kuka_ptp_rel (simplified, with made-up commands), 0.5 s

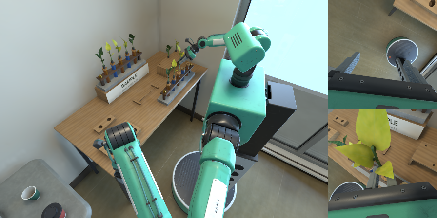R joints 80 112 -89 127 101 -38 -19, 433 -484 1110, 63 32 -71, 46 -89 0, 17. L joints 4 92 20 128 107 -108 41, 364 432 1222, 0 0 -100, 0 -100 0, 110. Torso joints 730. Base. Camera 157 639 1852, 23 -62 -75, -94 -35 0

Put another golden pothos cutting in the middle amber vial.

R: PTP_REL {A1 -0.20, A2 -1.25, A3 -5.18, A4 -0.87, A5 -2.57, A6 4.36, A7 -0.66}
R: GRIP(0.3)
L: PTP_REL {A1 -0.07, A2 -0.18, A3 -0.09, A4 0.09, A5 -0.23, A6 0.03, A7 0.02}
SET_torso({t1 1.6})
